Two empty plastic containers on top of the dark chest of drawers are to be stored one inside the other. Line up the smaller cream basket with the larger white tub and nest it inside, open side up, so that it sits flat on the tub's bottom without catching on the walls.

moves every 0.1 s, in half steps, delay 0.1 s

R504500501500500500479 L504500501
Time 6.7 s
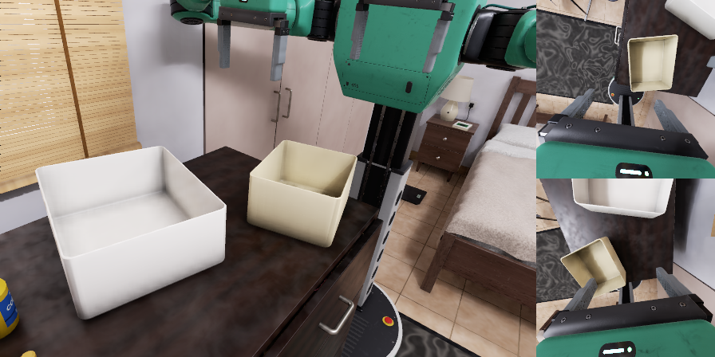C529 R496532402500600500420500560110e458505478 L554520386499600500420500559110e638495351

R510508500500498500500e496500507 L504500501
R521520499500494500470e496492509 L506500499
R534538496500488500500e499482506
R543554493500484500478e499488504
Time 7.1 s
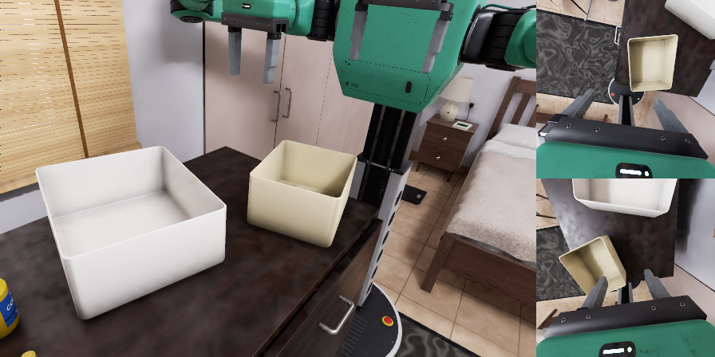C529 R498535401500600500418500558067e457505479 L554520386500600500420500559110e637495352

R546570494500480500500e501512496
R546582496500476500500e502532492 L504500499
R537584498500478500500e499546498 L504500499
R527580498500482502500e496546501 L504500501
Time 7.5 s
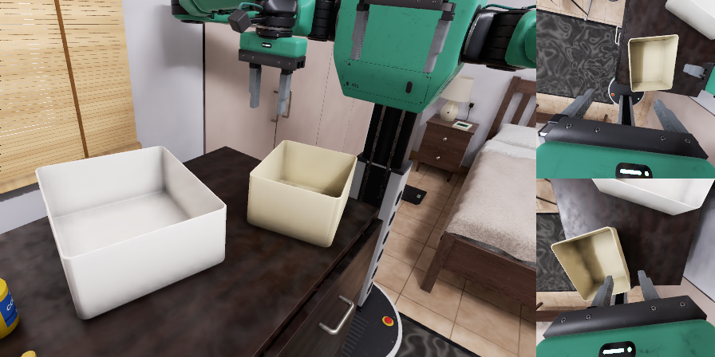C529 R507551400500600501411500545046e459505476 L554520386500600500420500559110e637495351

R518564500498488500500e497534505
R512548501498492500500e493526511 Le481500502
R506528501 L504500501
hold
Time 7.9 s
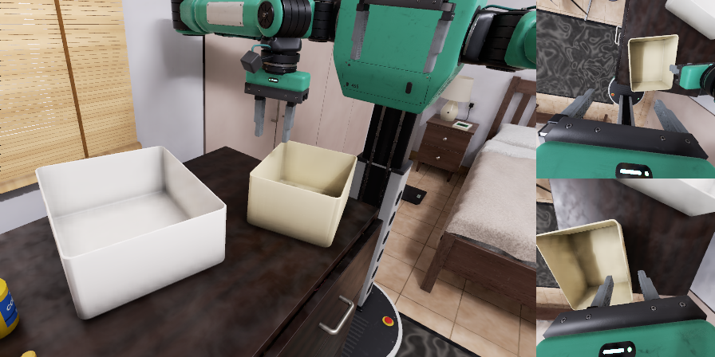C529 R510563400500600500407500537046e459513475 L554520386500600500420500559110e637496351

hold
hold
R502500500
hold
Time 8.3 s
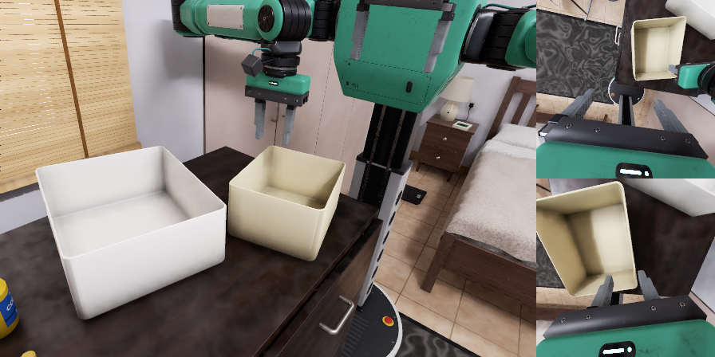C529 R510564400500600500407500537046e459513475 L554520386500600500420500559110e638496351

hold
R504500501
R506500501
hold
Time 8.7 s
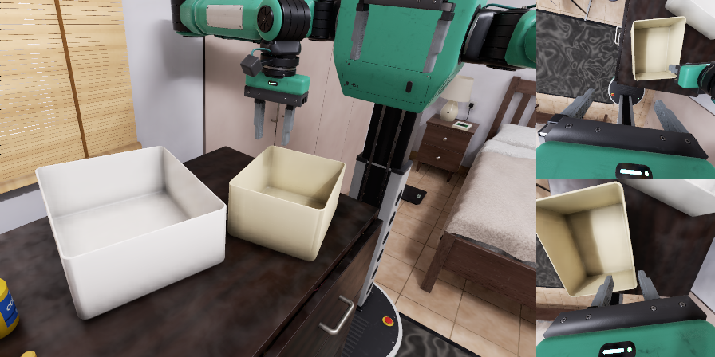C529 R509564400500600500407500537046e459513475 L554520386500600500420500559110e637496351

hold
R500500498
R489498485
R476498470
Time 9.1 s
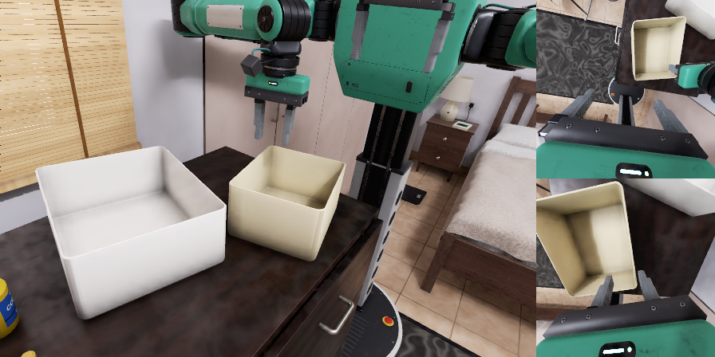C529 R509564400500600500407500537046e459513475 L554520386500600500420500559110e637496351

R466502459502500500500
R462512458 L502500500
R472532471
R489550487
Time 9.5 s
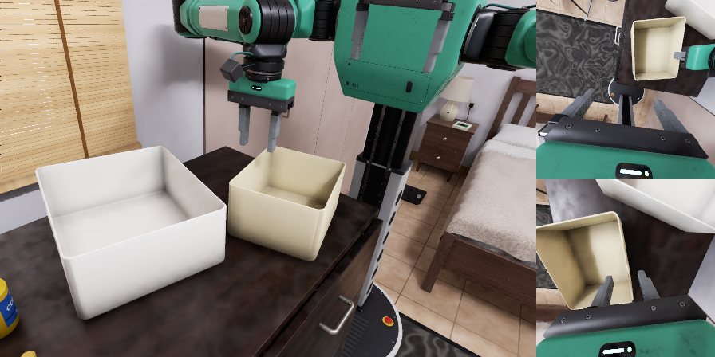C529 R502565392500600501407500537046e461514472 L554520386500600500420500559110e637496351

R501558496 L506500501
R504554499
R504542499
R502530500
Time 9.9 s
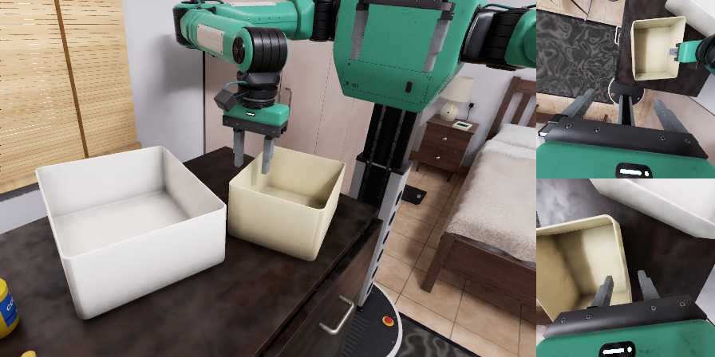C529 R501577391500600501407500537046e462519472 L554520386500600500420500559110e637495351

R504516501
hold
hold
hold
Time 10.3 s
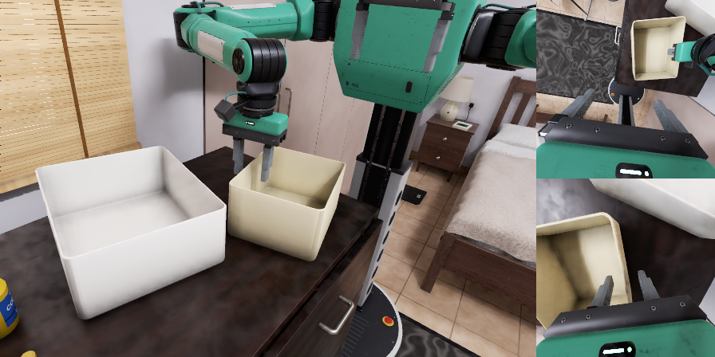C529 R501580391500600501407500537046e462521472 L554520386500600500420500559110e637495351

hold
hold
R504498501
hold
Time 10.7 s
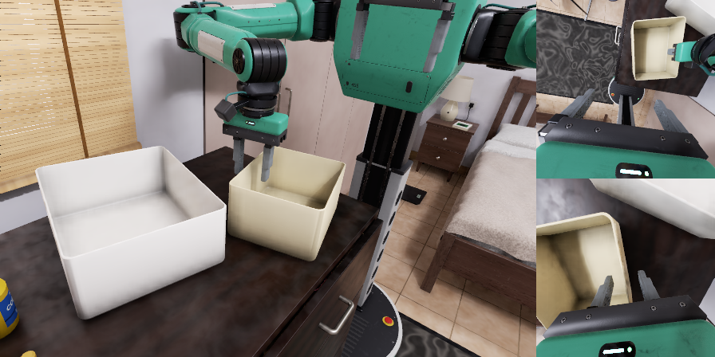C529 R501580391500600501407500537046e462521472 L554520386500600500420500559110e637496351

hold
hold
R504500501500500500460
R504500501500500500460
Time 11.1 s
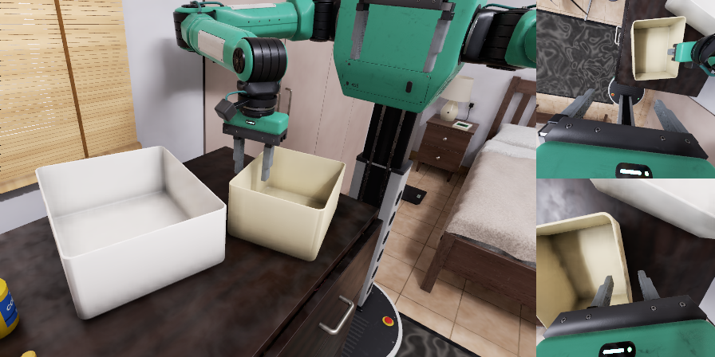C529 R501579391500600501407500537046e462521472 L554520386500600500420500559110e637496351

R504500501500500500460
R504500499500500500477
hold
hold
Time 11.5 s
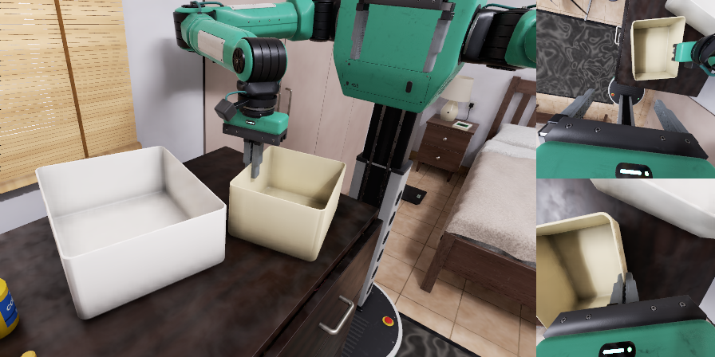C529 R501579391500600501407500537003e462521472 L554520386500600500420500559110e637496351

R502500500
hold
hold
R504482501
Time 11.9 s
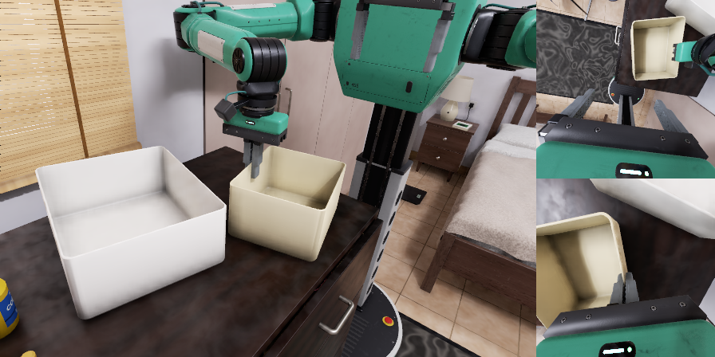C529 R501579391500600501407500537003e462521472 L554520386500600500420500559110e637496351

R504460501
R504432501
R504416501
R504398499
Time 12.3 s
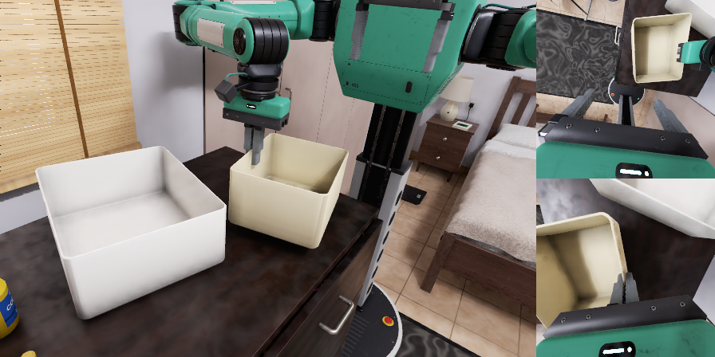C529 R501570391500600501407500537003e461517472 L554520386500600500420500559110e637496351

R504392499500504500500
R499390498500512500500
R491400496500520500500
R486424491500528500500
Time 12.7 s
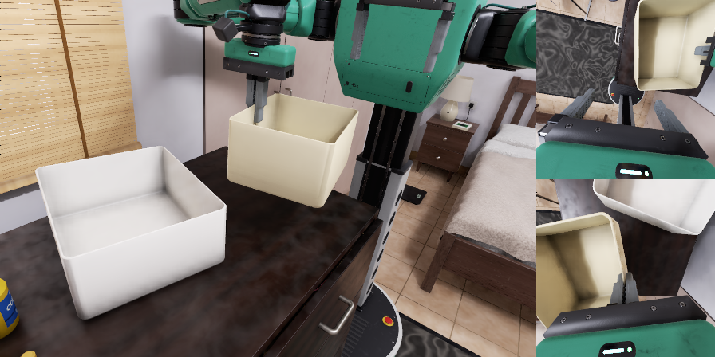C529 R500548390500600501409500543003e462507471 L554520386500600500420500559110e637495351

R484456488500536500500
R485478486500538500500
R483486486498538500500
R482492488498538500500
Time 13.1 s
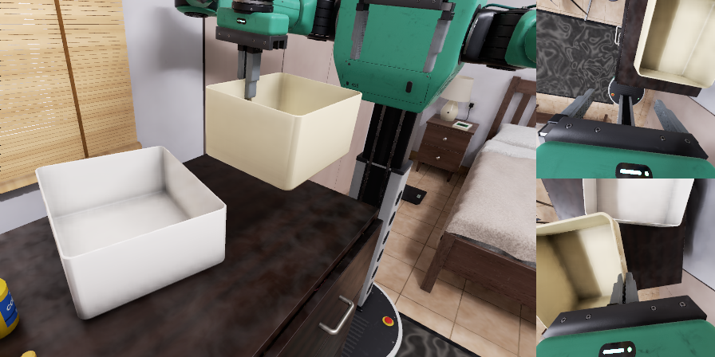C529 R496539388500600501423499564003e463501470 L554520386500600500420500559110e637496351

R482494488498540500500
R484496488500540500500
R484496488500538500500
R482498488498538500500
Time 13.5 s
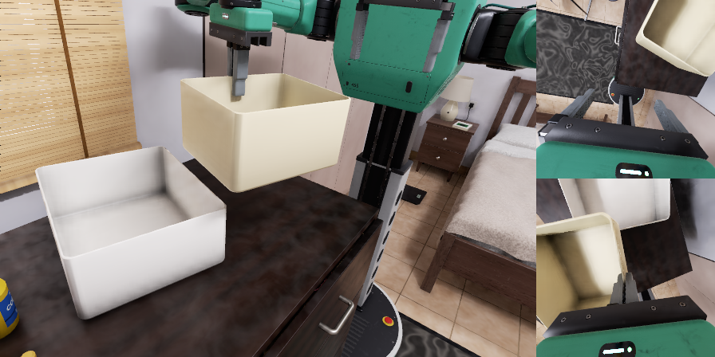C529 R491538385500600501445499583003e463500470 L554520386500600500420500559110e637495351

R482500488498538500500
R482500488500538500500
R482500488500538500500
R482500488498538501500
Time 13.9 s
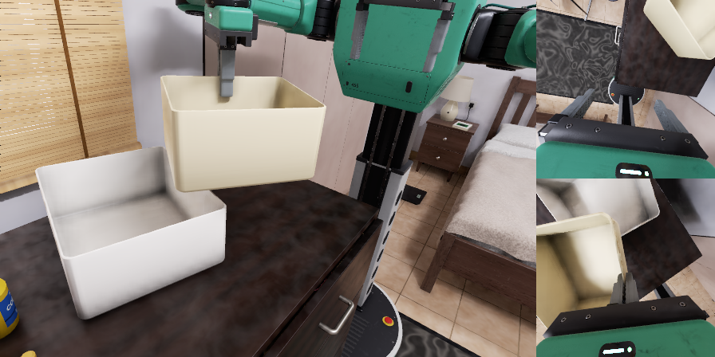C529 R487538383500600501470499595003e464500469 L554520386500600500420500559110e637495351

R482500490498538501500 L504502501
R482500488498540500500e497498503 L504500501
R482500488500540500500e500494500
R485502486500538500500
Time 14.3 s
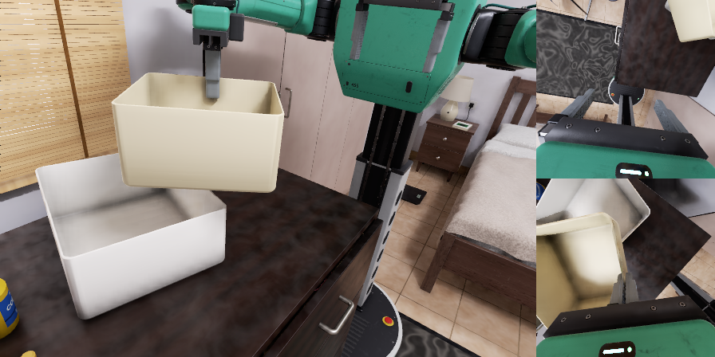C529 R482539380500600500498500600003e465499468 L554520386500600500420500559110e637496351

R484502488498538500500
R482504490498538501500
R480502489498538501500
R484502488500538500500
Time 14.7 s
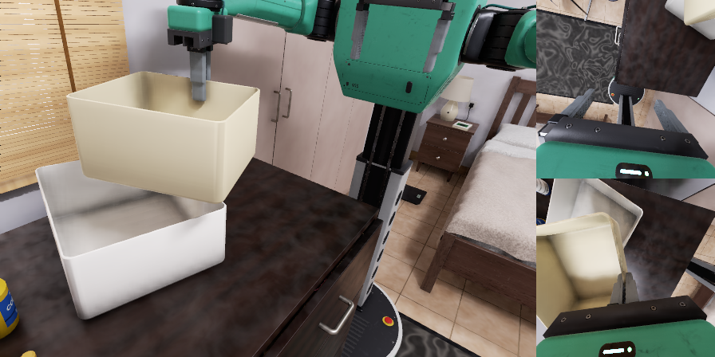C529 R478539378500600500526500596003e465499467 L554520386500600500420500559110e637496351

R483504486500538500500
R482506488500538502500
R482504488498538501500 L504502501
R482504488498540501500
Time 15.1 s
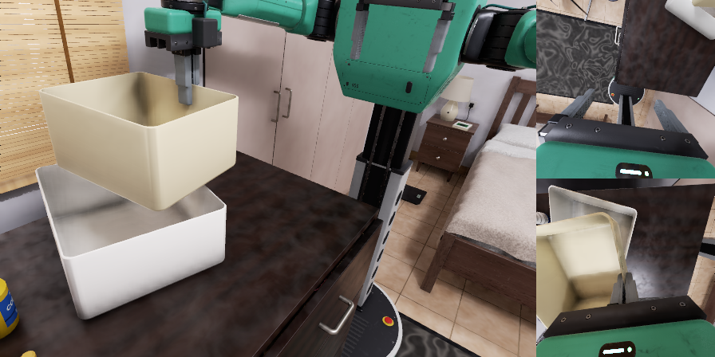C529 R473541375500600501552499585003e467499465 L554520386500600500420500559110e637496351

R482506488498538500500
R486508491500534500500
R488508491500530502500
R492506492500522502500
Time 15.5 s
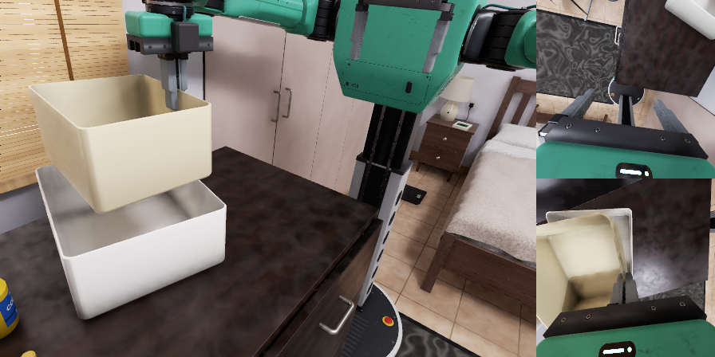C529 R469542372501600501573499568003e468500463 L554520386500600500420500559110e637496351

R497504495498516501500
R500502498 L506500499
hold
hold
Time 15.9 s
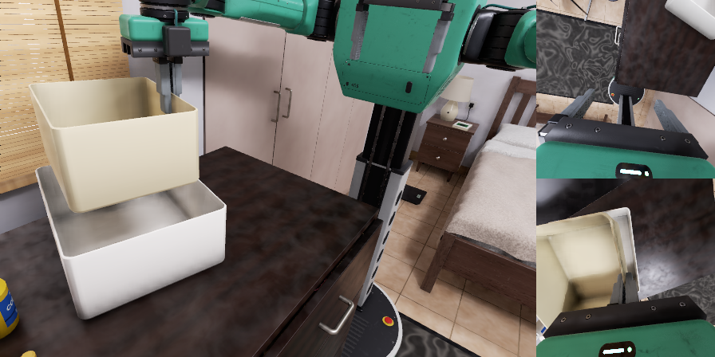C529 R467543371500600500579500561003e469500462 L554520386500600500420500559110e637496351

L504500501
R504502499502502500500
R505516497
R505536497500502502500
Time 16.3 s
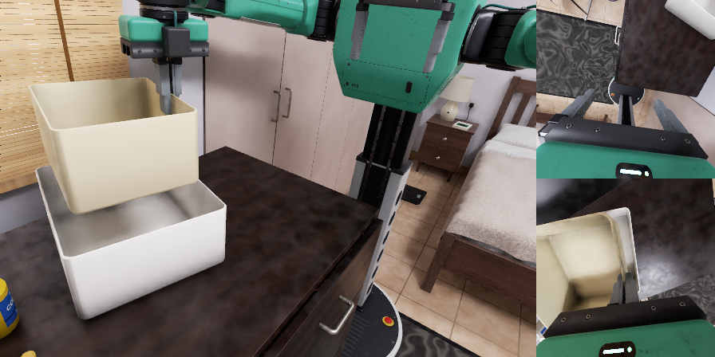C529 R468544371501600501580499560003e469500462 L554520386500600500420500559110e637496351

R502558499
R502572500
R502586499
R504592499
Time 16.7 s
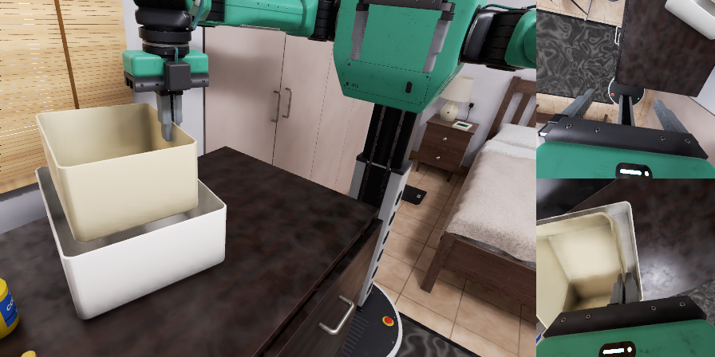C529 R467557371500600500580500560003e468506462 L554520386500600500420500559110e637496351

R504586499
R504572501
R504554501
R504538501
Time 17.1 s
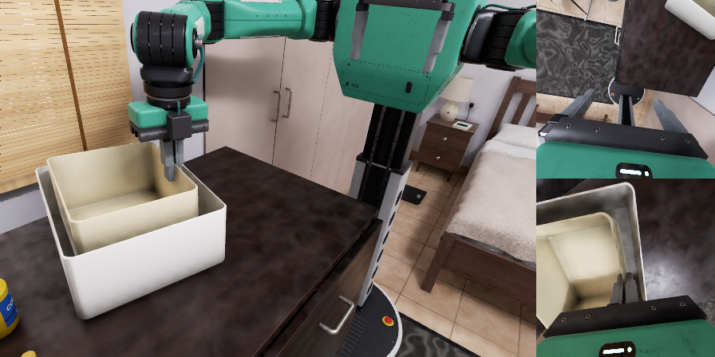C529 R468574371500600501580500560003e468515462 L554520386500600500420500559110e637496351

R504522501
R504514501
hold
hold
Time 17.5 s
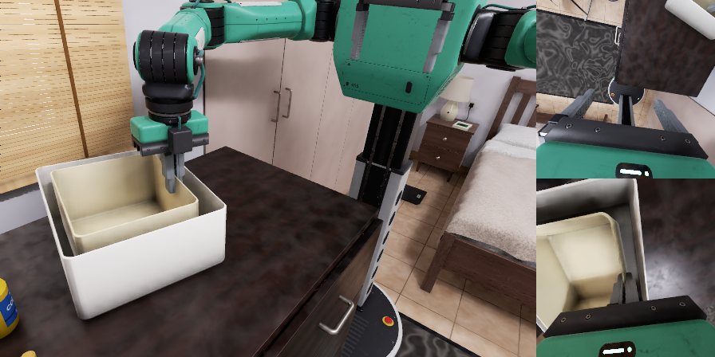C529 R467578371500600500580500560003e468518462 L554520386500600500420500559110e637496351

hold
R502500500500500502500
hold
hold
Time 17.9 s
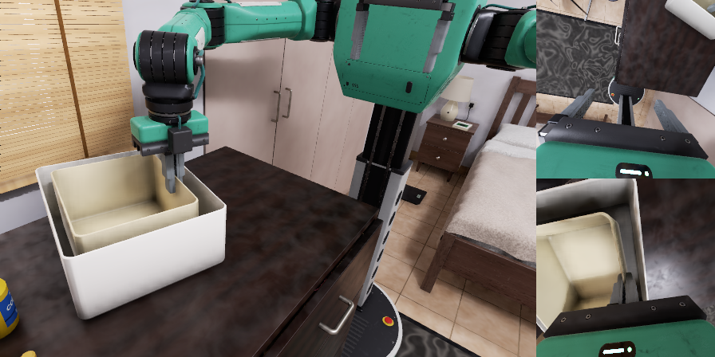C529 R467578371500600500580500560003e468518462 L554520386500600500420500559110e637496351

hold
R504498501
hold
hold
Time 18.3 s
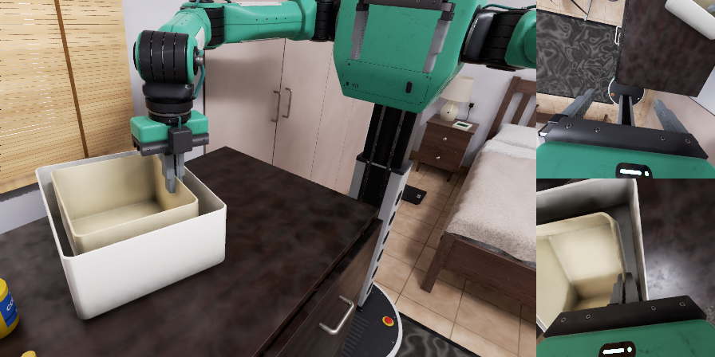C529 R467578371500600500580500560003e468518462 L554520386500600500420500559110e637496351

hold
R504498501500500500515
R504500501500500500511
R502500500
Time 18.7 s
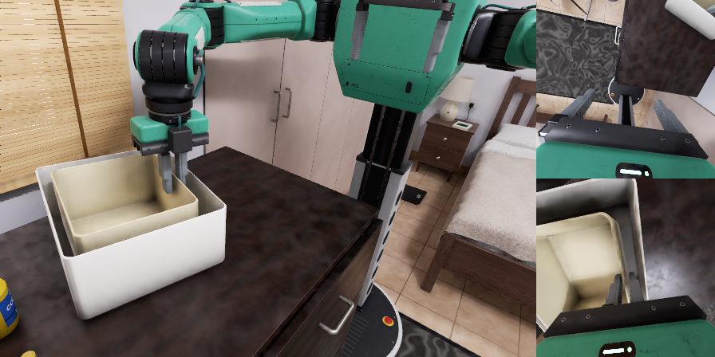C529 R467578371500600500580500560018e468518463 L554520386500600500420500559110e637496351

R502490500
R504474501502500500500
R504452501
R504432501500500500519
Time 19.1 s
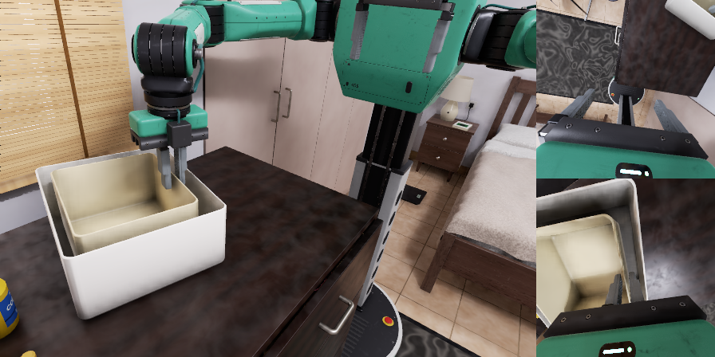C529 R467575371500600500580500560014e468517462 L554520386500600500420500559110e637496351

R504414499500500500500
R504406501500500500518
R504416501
R504436501
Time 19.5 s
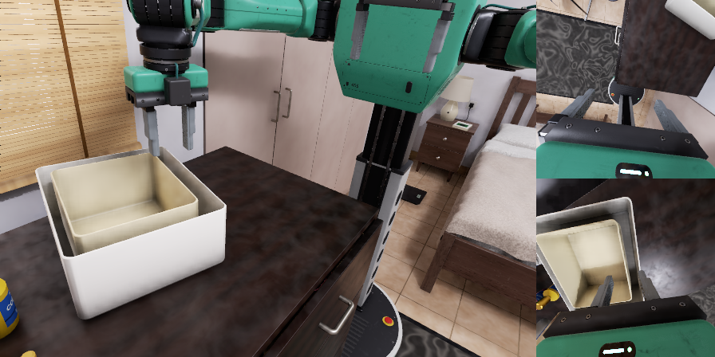C529 R467557371500600500580500560046e468509462 L554520386500600500420500559110e637496351

R504460501
R504482501
hold
hold
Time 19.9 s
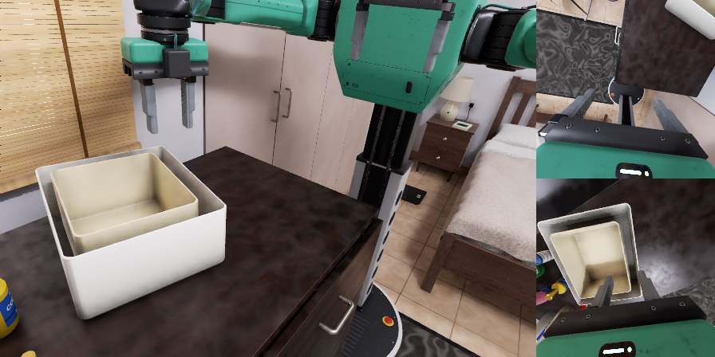C529 R467550371500600500580500560046e468504462 L554520386500600500420500559110e637496351

hold
hold
hold
hold
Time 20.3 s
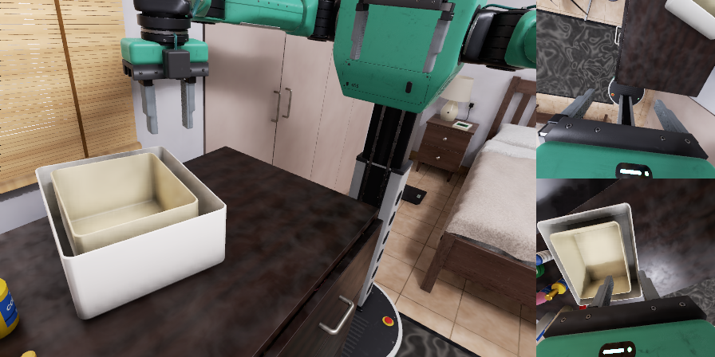C529 R467550371500600500580500560046e468504462 L554520386500600500420500559110e637496351

hold
hold
hold
hold
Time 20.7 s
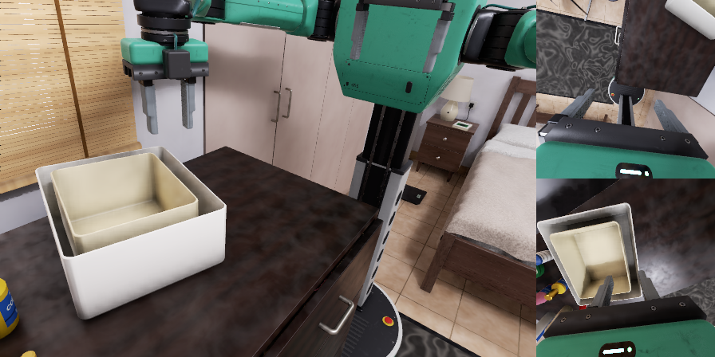C529 R467550371500600500580500560046e468504462 L554520386500600500420500559110e637496351

hold
hold
hold
hold
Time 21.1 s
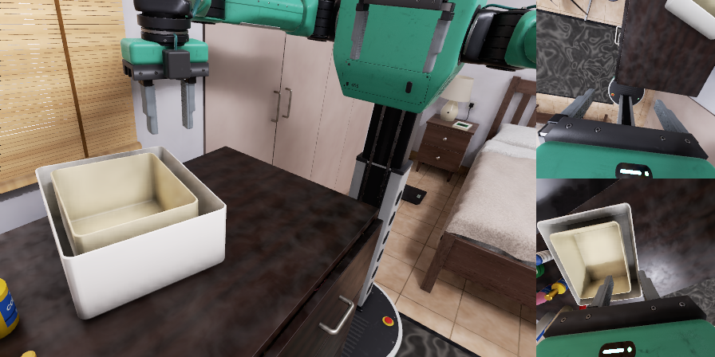C529 R467550371500600500580500560046e468504462 L554520386500600500420500559110e637496351

hold
hold
hold
hold
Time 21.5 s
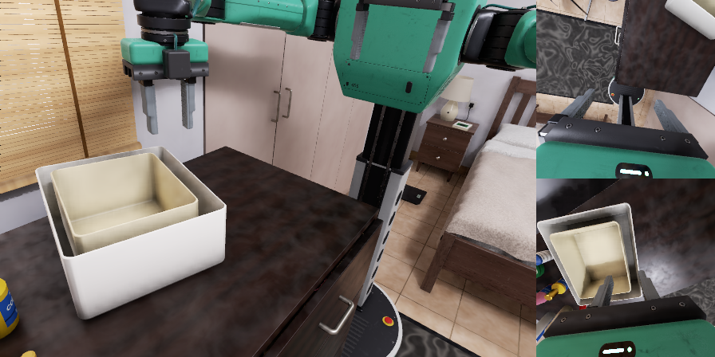C529 R467550371500600500580500560046e468504462 L554520386500600500420500559110e637496351

done
